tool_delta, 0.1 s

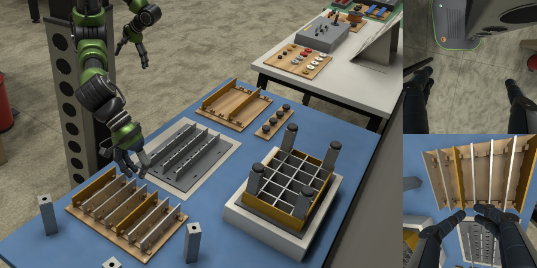R -108 692 739, 19 98 -4, -83 18 53, 14, tips 0 -16 146, 12 15 147, -12 15 146. L -239 744 1513, -9 99 4, -90 -10 41, 126, tips 0 75 145, 12 -74 147, -12 -74 147. Base. Camera 822, 6 60 80, 100 -9 0

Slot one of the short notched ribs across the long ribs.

R539543494488506501501t500500500i500499500m500499500 L500500500 B500500500
